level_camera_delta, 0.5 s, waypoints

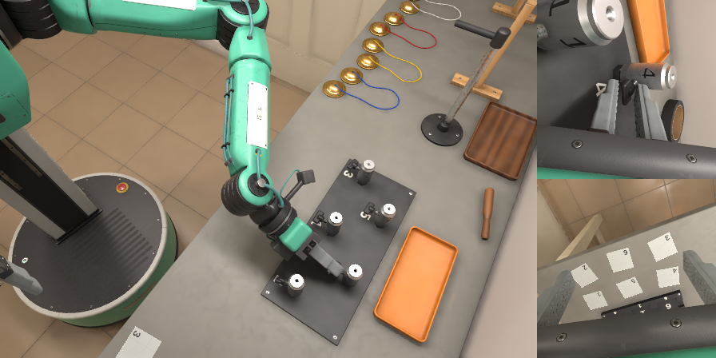R -337 454 75, 0 100 0, 70 0 72, 110. L 112 652 205, 73 52 -45, 19 -78 -59, 17. Camera 694, 0 86 51, 100 1 0

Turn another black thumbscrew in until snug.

R500500500 L501502500589564446499
